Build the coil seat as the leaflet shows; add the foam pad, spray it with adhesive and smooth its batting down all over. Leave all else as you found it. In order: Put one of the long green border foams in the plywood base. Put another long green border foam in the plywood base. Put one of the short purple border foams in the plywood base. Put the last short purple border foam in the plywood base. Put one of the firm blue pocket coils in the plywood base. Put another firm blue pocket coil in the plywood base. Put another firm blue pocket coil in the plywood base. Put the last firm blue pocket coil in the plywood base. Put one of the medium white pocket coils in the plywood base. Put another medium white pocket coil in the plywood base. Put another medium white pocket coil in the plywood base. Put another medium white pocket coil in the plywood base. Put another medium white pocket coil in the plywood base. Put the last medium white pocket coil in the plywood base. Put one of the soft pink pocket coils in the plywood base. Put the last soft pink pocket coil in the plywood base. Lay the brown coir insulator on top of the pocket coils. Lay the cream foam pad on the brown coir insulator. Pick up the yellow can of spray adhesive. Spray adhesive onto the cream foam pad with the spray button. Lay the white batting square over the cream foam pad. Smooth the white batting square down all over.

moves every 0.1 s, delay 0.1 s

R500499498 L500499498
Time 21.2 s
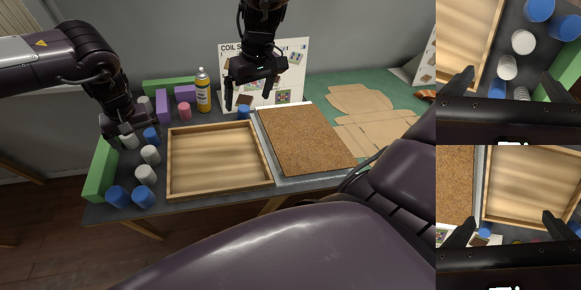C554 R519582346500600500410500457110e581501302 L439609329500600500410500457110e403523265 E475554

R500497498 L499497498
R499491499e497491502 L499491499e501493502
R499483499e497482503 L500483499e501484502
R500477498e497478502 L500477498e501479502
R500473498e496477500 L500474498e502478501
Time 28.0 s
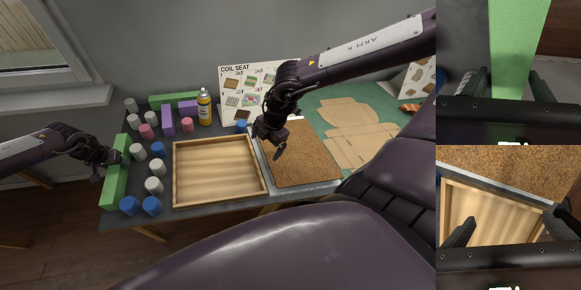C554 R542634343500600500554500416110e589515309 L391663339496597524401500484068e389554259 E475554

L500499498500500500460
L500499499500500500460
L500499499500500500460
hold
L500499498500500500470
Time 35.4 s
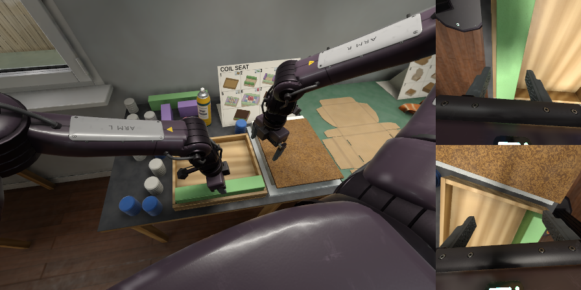C554 R542634343500600500554500416110e588515309 L502646312524597504484500599057e425543282 E475554

hold
L499500498
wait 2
L499499499
hold
B502500498
B507501492
B514501482
B521501473
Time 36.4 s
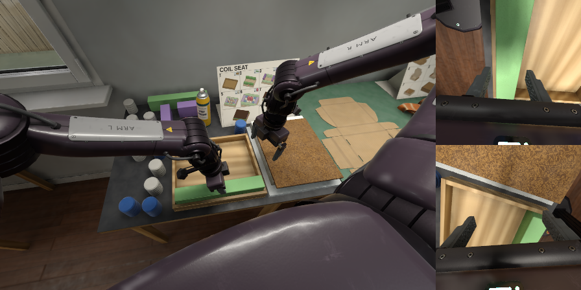C554 R542634344500600500554500416110e588515311 L502646312524597504484500599057e425543285 E475554

B527501465
B533502457
B538502451
B542502446
B545501442
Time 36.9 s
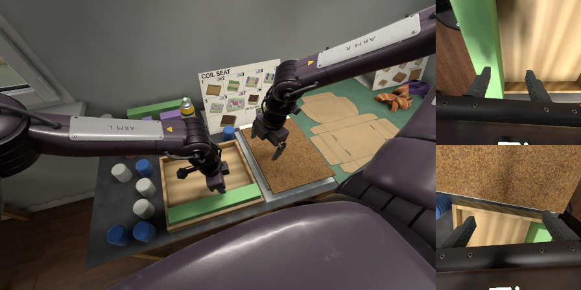C554 R542634343500600500554500416110e588515310 L502646312524597504484500599057e425543286 E475554

B548501439
B549501438
B548502439
B546502440
B544501443
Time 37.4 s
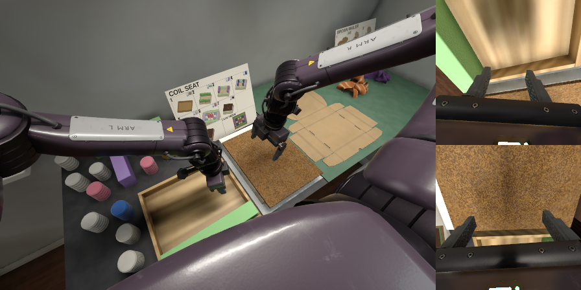C554 R542634343500600499554500416110e589515309 L502646311524597503484500599057e425543286 E475554

B541501447
B537502452
B532502459
B526501466
B519501475
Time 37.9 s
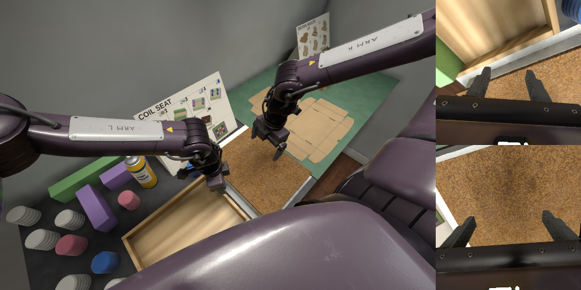C555 R542634343500600499554500416110e589515308 L502646311524597503484500599057e425543283 E475554

B513501484
L500499497501500500500 B506501493
hold
hold
hold
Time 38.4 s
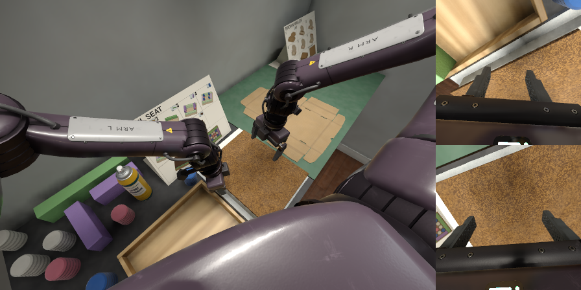C554 R542634343500600500554500416110e588515309 L502646311524597504484500599057e425543282 E475554

hold
hold
L486500490500498501503
L471499480499496501500
L461499474499495501500
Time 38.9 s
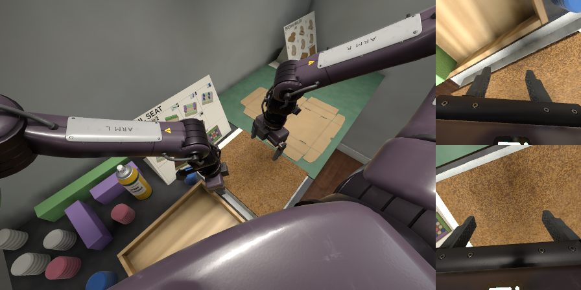C554 R542634343500600499554500416110e587515309 L498646308523597504482500598057e418542279 E475554

L457500471499495502500e465492483
L457500471499495502500e467491481
L457500472499494502500e467493478
L457501471499494502500e467495475
L457500470499494502500e468495472
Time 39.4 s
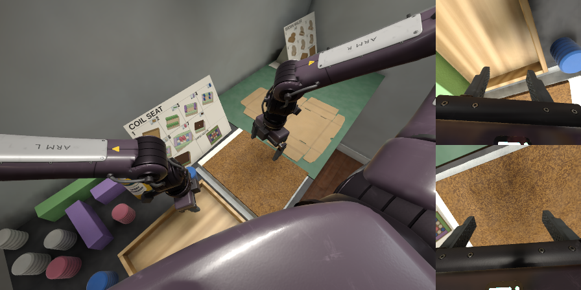C554 R542634343500600500554500416110e588515309 L474646294520598505472501596060e399538268 E475554

L456500470499494502500
L456500471499494502500
L457500471498495502500e466509458
L456500472498495503500e464518450
L454501474499494503500e469520445
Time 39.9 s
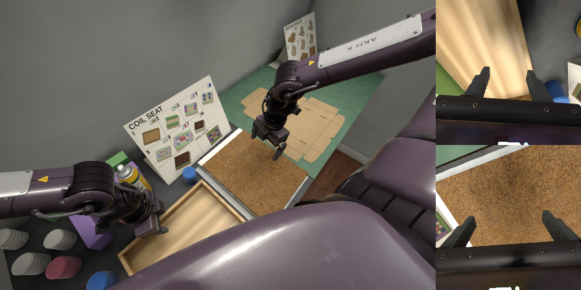C554 R542634343500600499554500416110e588515310 L450646278516599504461502592060e380541245 E475554

L453501479499493502500e477517444
L452501492498493502500e484514451
L451500506498493503500e492511467
L454500519499494503500e498503487
L459500529499494503500e500496503
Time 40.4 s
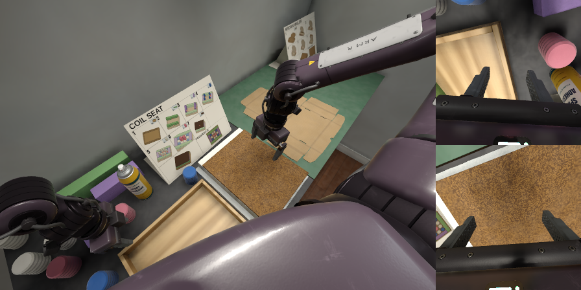C554 R542634344500600500554500416110e589515310 L424647275511599504450502586060e372547222 E475554

L461499533499494502500e503496513
L461499533499494502500e504495517
L462499532499494503500e504497519
L462499532499494503500e506499523
L462500532499494502500e506499523
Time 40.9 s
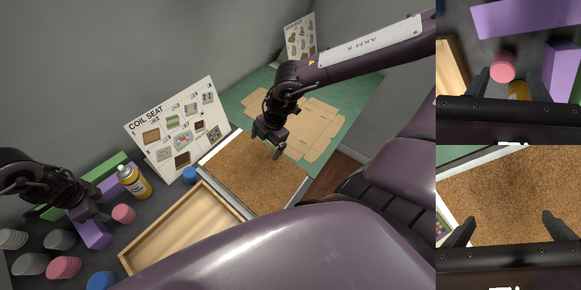C554 R542634343500600500554500416110e589515309 L402647293506600502440502580060e374545230 E475554

L461499533500494502500e508499525
L462500533500494502500
L462500533499494503500
L462499532499494503500
L464500529499495502500
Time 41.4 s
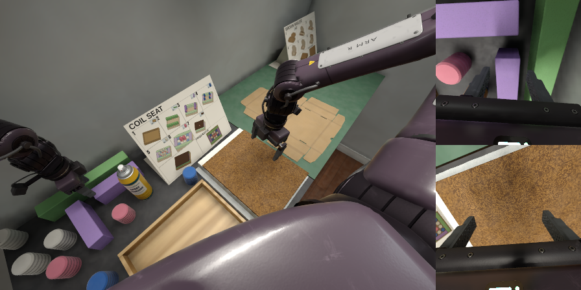C554 R542634343500600500554500416110e589515309 L380647312502600500431501572060e380546246 E475554

L473506521500496502500
L484511513
L492508505
hold
hold
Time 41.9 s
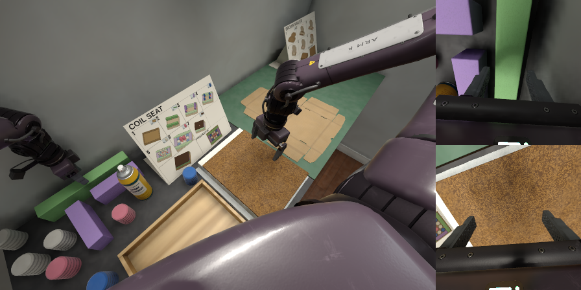C554 R542634343500600500554500416110e589515309 L369651321500600500428500569060e385550253 E475554

L501499498500499500500
hold
L500502499
L500513498
L500525497
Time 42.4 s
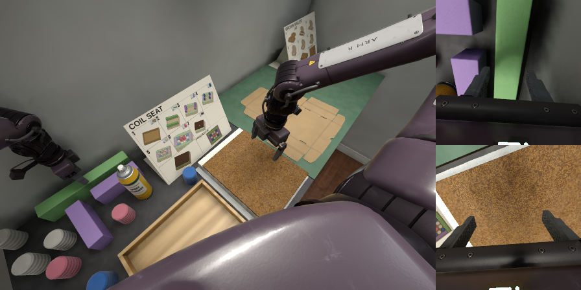C554 R542634343500600500554500416110e589515309 L369652321500600500427500569060e385552254 E475554

L500528498
L500523498
L501512498
L501503498
hold
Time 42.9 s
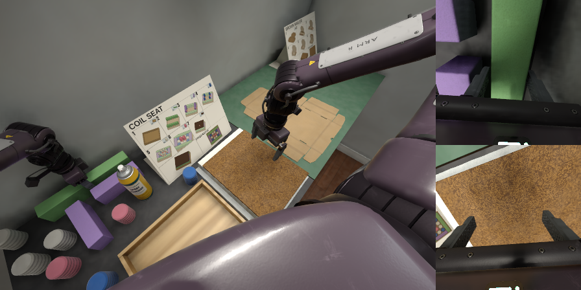C554 R542634343500600500554500416110e589515309 L370663320501600500427501569060e387558256 E475554

L500499498500499501466
hold
hold
hold
hold
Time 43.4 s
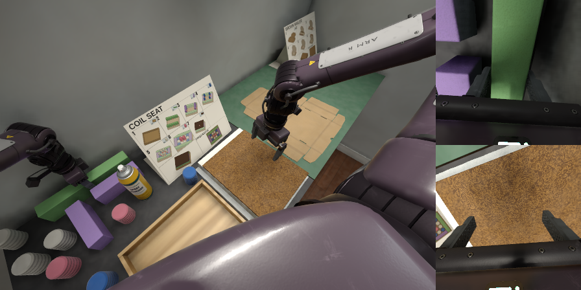C554 R542634343500600500554500416110e589515309 L369663320500600500427500568048e387558256 E475554

hold
hold
hold
hold
hold
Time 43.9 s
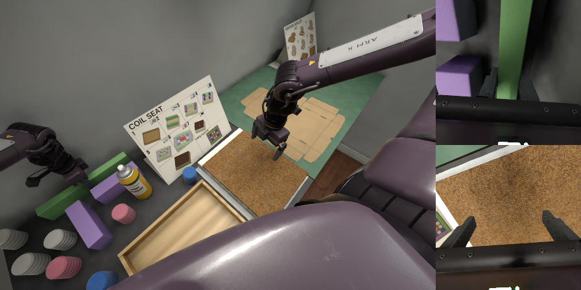C554 R542634343500600500554500416110e589515309 L369663320500600500427500568031e386558256 E475554

L500482499e500489500
L500464499500500500493e497477497
L501451499500500500504
L501446497
L501444498
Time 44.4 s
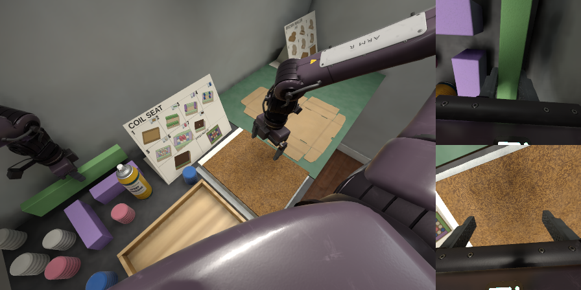C554 R542633343500600500554500416110e589515309 L370643320499600500427500568030e384545252 E475554

L501445498
L501445499
L501445499e506473499
L504446496e508467497
L508448492e510463494
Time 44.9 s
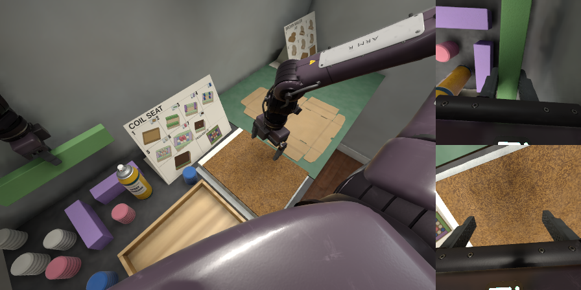C554 R542634343500600500554500416110e589515309 L370613320500600500427500568030e385530248 E475554

L519456483500501500500e506466484
L530467474e500473474
L536482467e497480470
L540493464e496487471
L542499464e494495474
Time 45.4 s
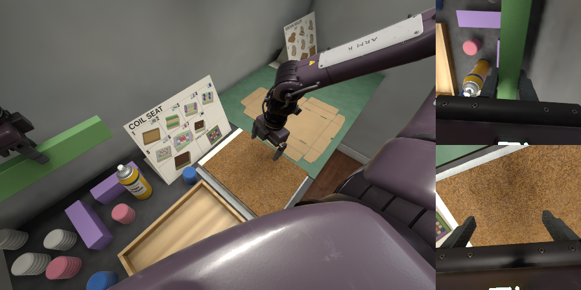C554 R542634343500600500554500416110e589515309 L386598306499600500427499569030e384515232 E475554

L544500467e493500479
L546500470e496499485
L548500473e502492490
L551500477e506490498
L553500481e507491506
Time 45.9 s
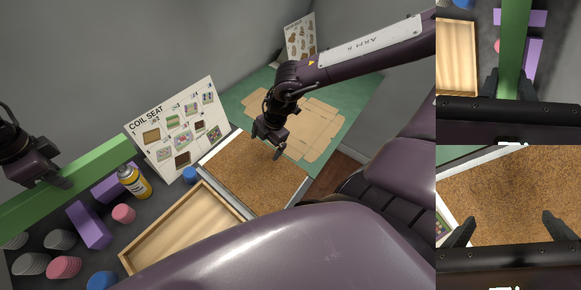C554 R542634343500600500554500416110e589515310 L412598290499600500427499569030e384512224 E475554

L554500485e507493513
L554500489e511492520
L555501492e515491526
L555503494500501499500e518492531
L553511494e519496536
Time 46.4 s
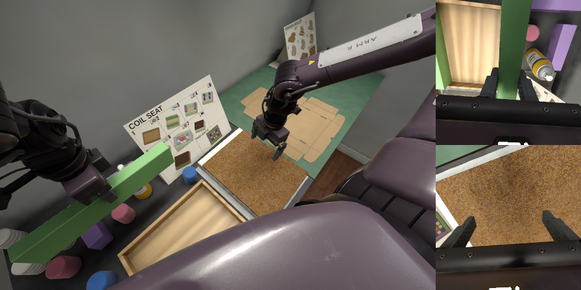C554 R542634343500600500554500416110e588515310 L441598285499600500428499569030e391507235 E475554

L548522494e517507542
L535536496
L521547498
L509552499
L502554499e505529529
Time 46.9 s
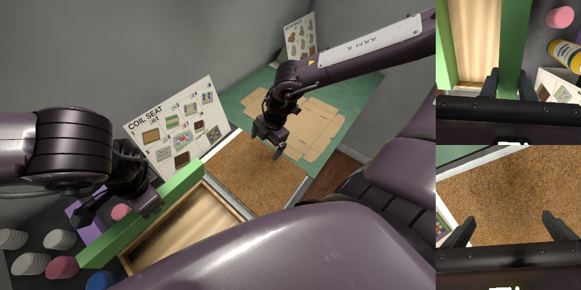C554 R542634343500600500554500416110e588515310 L457620283499600499428500569030e397516256 E475554

L500554499e506529526
L500551499e506530523
L500541498e504527517
L500529498e502519511
L500515499
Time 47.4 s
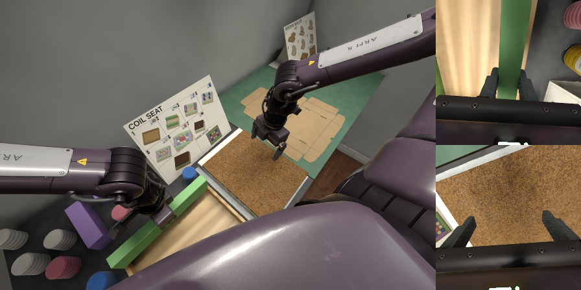C554 R542634343500600500554500416110e588515309 L458645283500600500428500569030e401531267 E475554

hold
hold
hold
hold
L499504499498500502500
L499509500496501503500
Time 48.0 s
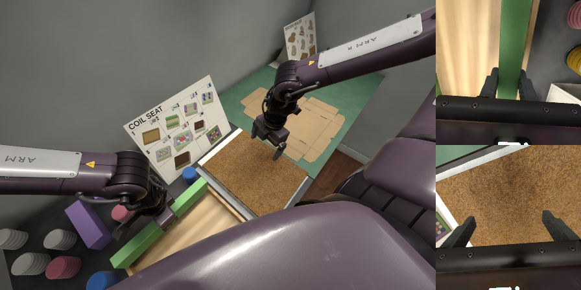C554 R542634343500600500554500416110e588515310 L458647283498600499428500569030e402532268 E475554

L501511501497501502500
L503510503
L502511501502500498500
L499512498504500497500
L497515498503500497500
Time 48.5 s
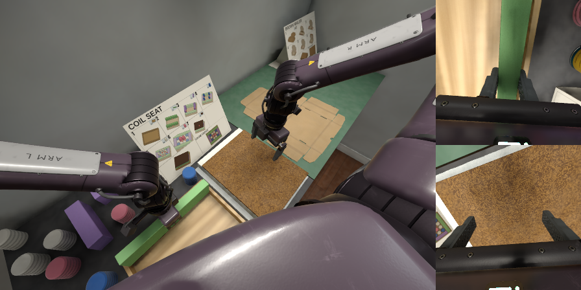C554 R542634343500600500554500416110e588515309 L458654284499600499428500570030e403537271 E475554

L497517499502500498500e494517499
L497515501e494519499
L496511503500500500527e495515499
L497506501e497509499
Le500504500
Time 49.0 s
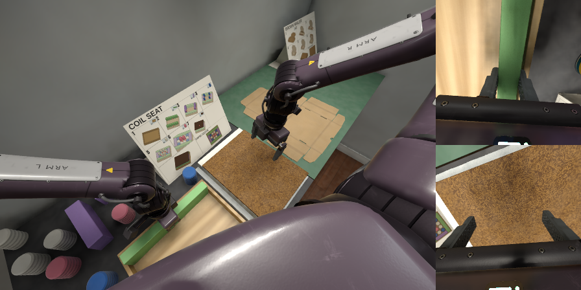C554 R542634343500600500554500416110e588515309 L457661285500600499429501570030e400545270 E475554

hold
hold
hold
hold
hold
L499482499
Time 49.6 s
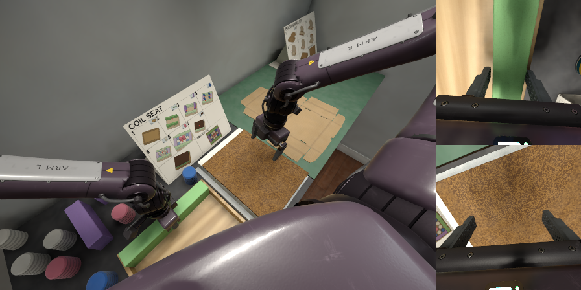C554 R542634343500600500554500416110e588515309 L457661285500600500429501570057e400545270 E475554

L495467500501500500511
L478469501502499499500
L462479501503499497500
L452489502503500496500e459499452
L448497504503500497500e459515448
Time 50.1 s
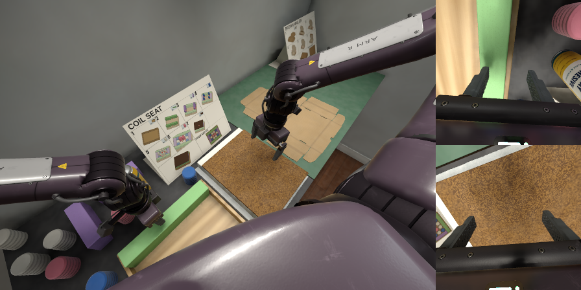C554 R542634343500600500554500416110e588515309 L442648287504600504428500570068e385537253 E475554

L447500507504499497500e466522447
L448500511504499497500e476516453
L452500518504499497500
L456500525504499497500
L461500533504499497500
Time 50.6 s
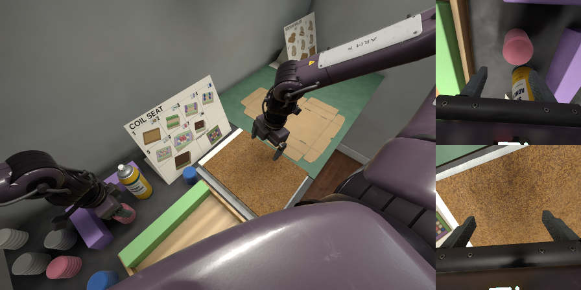C554 R542634343500600500554500416110e589515310 L415648296511599511427500568068e374544232 E475554

L464499538504499497500
L466499540504500497500e505500516
L469499539504500497500e507500520
L476503530503499498500
L484508518502499499500
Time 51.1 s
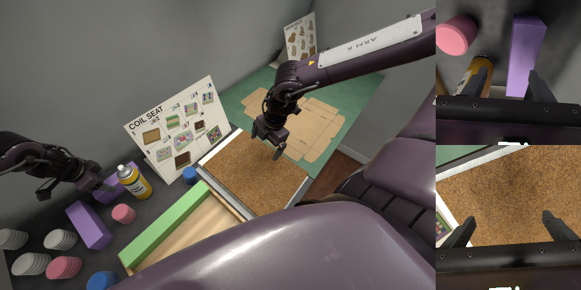C554 R542634343500600500554500416110e589515309 L397649316516597517426501568068e376545238 E475554

L492505509
hold
hold
hold
hold
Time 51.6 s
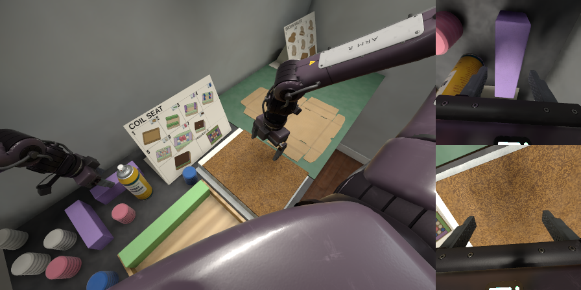C554 R542634343500600500554500416110e589515309 L395650319517597518426500567068e377546240 E475554

hold
hold
L501499499
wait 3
L500513499
L500527499
L501529499500501499500
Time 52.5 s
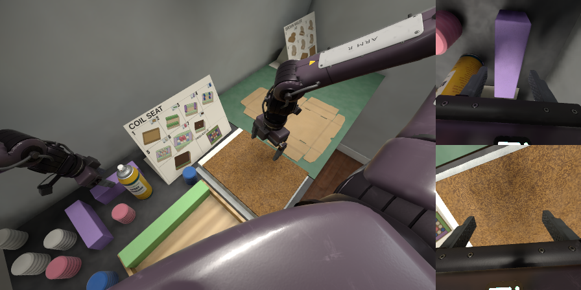C554 R542634343500600500554500416110e589515310 L395654319516597518426500567068e377550242 E475554

L501523499
L500513498
hold
L500499499
L500499499500500501460
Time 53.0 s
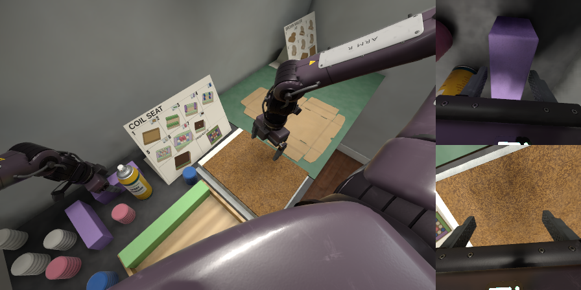C554 R542634343500600500554500416110e589515309 L395663319518597518427501568068e378553243 E475554

L500499499500500500460
L500499499500500500460
hold
L501499499500500500463
hold
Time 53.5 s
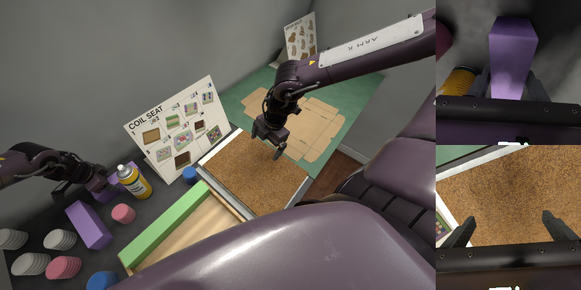C554 R542634343500600500554500416110e589515309 L395663319517597518427500568048e378553243 E475554

hold
hold
hold
hold
hold
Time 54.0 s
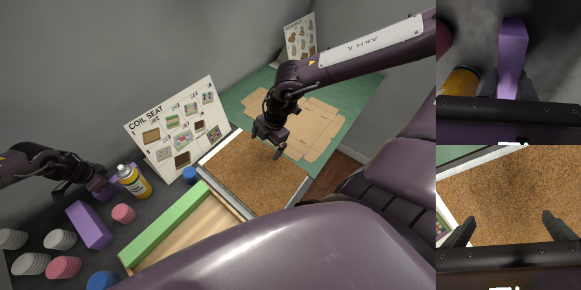C554 R542634343500600500554500416110e589515309 L395663319517597518427500568030e378553243 E475554

hold
L500500499500500500495
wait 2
Re499500502 L500484499e499490499
L500466499e497481494
L500454499e496477490
L501449498e497477489
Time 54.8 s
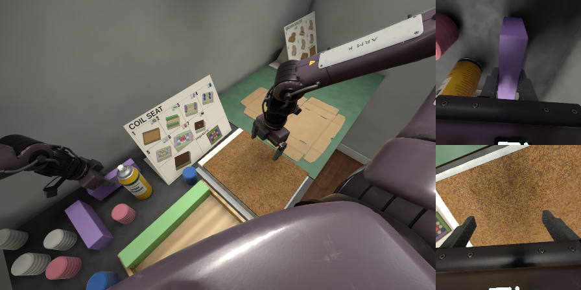C554 R542634343500600500554500416110e589515309 L395650319517597518427500568029e377546240 E475554

L500447499500500500500e499478491
L500447499e501478493
L500447499e502478493
L500448499e503479494
L501448499e504480496
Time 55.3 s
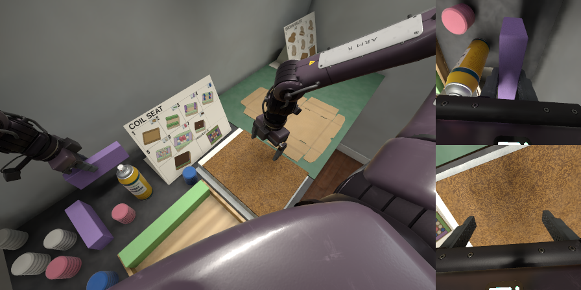C554 R542634343500600500554500416110e589515309 L395621319517597518427500568028e377534233 E475554

L501447499e505480498
L506448497500503500500e507479500
L513452496500506500500e508480501
L525461493500510500500e508483503
L535472491500515500500e509482504
